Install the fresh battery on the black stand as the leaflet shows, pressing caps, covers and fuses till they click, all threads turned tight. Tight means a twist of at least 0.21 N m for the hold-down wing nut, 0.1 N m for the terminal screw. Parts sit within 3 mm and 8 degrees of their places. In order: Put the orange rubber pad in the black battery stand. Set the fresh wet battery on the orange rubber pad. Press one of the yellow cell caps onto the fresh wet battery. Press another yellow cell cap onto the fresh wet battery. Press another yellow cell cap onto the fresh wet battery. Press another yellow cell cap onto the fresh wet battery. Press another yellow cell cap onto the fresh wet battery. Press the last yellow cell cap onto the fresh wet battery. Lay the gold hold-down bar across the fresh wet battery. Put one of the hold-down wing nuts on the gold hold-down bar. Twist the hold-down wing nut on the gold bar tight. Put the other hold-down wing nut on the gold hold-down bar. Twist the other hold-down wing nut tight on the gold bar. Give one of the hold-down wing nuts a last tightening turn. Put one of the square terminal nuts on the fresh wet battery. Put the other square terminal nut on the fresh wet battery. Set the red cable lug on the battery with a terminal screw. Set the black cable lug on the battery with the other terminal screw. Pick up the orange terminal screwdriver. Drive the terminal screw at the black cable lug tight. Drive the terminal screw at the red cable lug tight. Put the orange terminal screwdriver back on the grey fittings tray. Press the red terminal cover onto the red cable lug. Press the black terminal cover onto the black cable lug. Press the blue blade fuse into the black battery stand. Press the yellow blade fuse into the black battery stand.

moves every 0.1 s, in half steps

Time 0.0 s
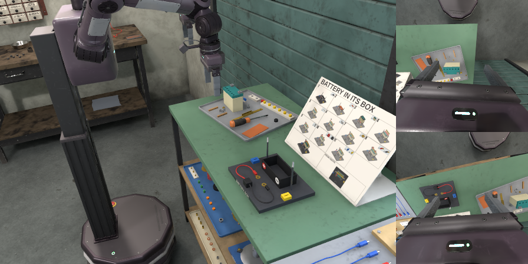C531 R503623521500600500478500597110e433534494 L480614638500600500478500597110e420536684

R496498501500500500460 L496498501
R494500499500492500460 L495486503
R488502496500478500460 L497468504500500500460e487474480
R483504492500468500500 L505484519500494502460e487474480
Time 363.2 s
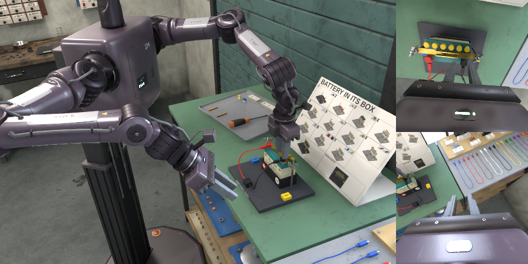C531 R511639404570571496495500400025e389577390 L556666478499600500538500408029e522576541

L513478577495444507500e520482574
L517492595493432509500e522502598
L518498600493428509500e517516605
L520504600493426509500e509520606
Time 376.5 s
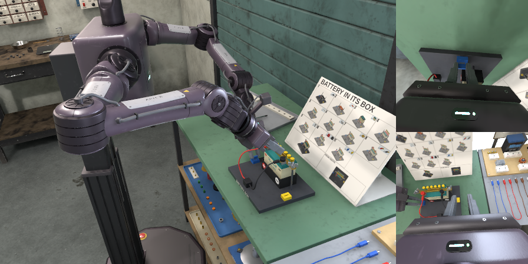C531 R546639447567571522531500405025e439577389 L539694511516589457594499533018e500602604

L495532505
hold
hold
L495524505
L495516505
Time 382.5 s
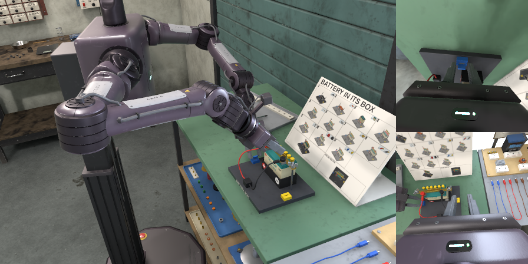C531 R546639447567571522531500405025e438576389 L539694512515590458594500533029e500601604

hold
hold
L495496503
L497492504500500500471
hold
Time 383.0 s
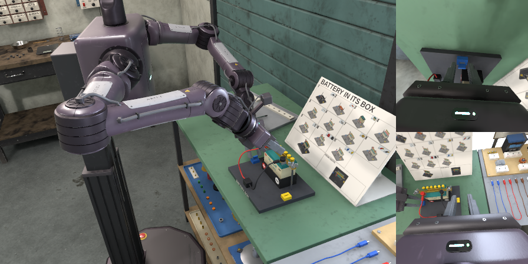C531 R546639447567571522531500405025e438576389 L539693512515590458594500533029e500601604

L498498502
hold
hold
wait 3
L498508502
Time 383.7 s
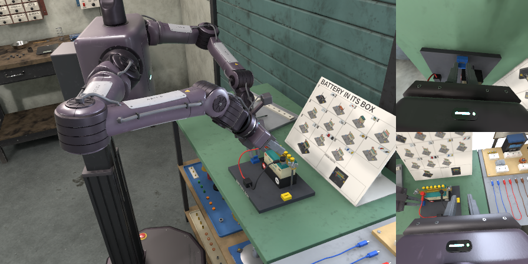C531 R546639447567571522531500405025e438576389 L539693512515590458594500533018e500601604

L498516502
L498524502
L498530502
L498532502
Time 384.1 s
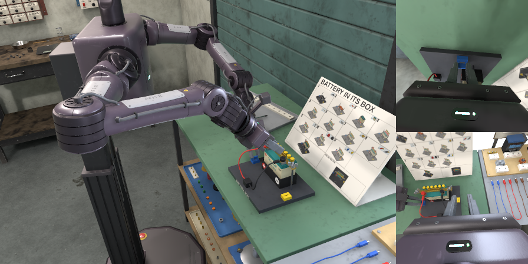C531 R545639447567571522531500405025e438576389 L539693512516589457594500533018e500601604

hold
hold
hold
L497534506
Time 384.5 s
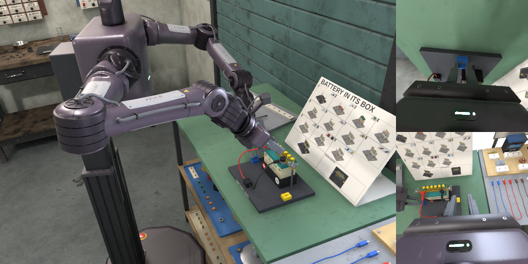C531 R546639447567571522531500405025e439577389 L539693511515589456594500533018e500602604

L497536506
L497536506
hold
hold
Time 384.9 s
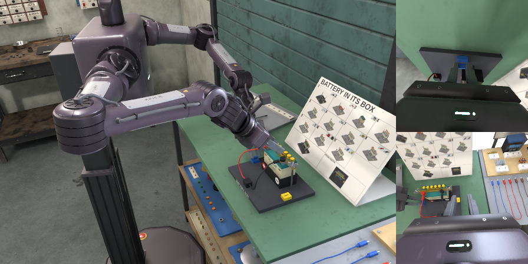C531 R545639447567571522531500405025e439577389 L539693511516588456594500533018e500602604

L497538506
L497540506
L497540506
hold
